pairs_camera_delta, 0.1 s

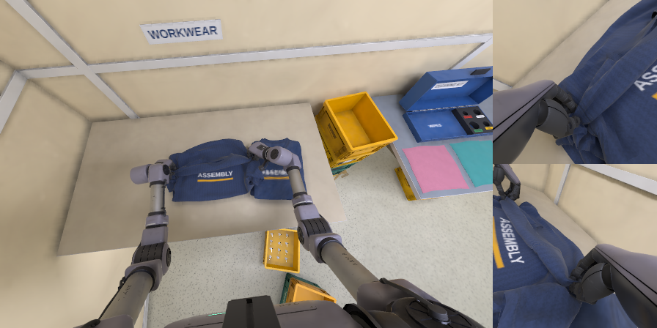R 29 -32 880, -18 37 91, -63 -76 18, 0, tips 13 44 122, 21 55 125, 5 55 125, -11 50 122, -29 51 109. L -390 50 875, 2 51 86, -1 86 -51, 0, tips 14 -48 121, 22 -60 126, 5 -58 125, -11 -54 122, -30 -55 109. Base. Camera 868, 0 -36 -93

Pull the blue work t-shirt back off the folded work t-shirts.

R: position x=+0 y=+1 z=+0 rotation rx=-0.1 ry=+0.0 rz=+0.0 thumb thumb_x=+8 thumb_y=+37 thumb_z=-24 index index_x=-2 index_y=-23 index_z=-12 middle middle_x=+0 middle_y=-12 middle_z=-6 ring ring_x=+0 ring_y=+0 ring_z=+0 little little_x=+0 little_y=+0 little_z=+0 | L: rotation rx=+0.1 ry=+0.0 rz=+0.0 grip=+11 thumb thumb_x=+1 thumb_y=+17 thumb_z=+3 index index_x=+0 index_y=-2 index_z=-1 middle middle_x=+0 middle_y=-3 middle_z=+0 ring ring_x=-1 ring_y=-8 ring_z=+0 little little_x=-1 little_y=-6 little_z=+0 | base forward=+0 left=+0 turn_left=+0.0
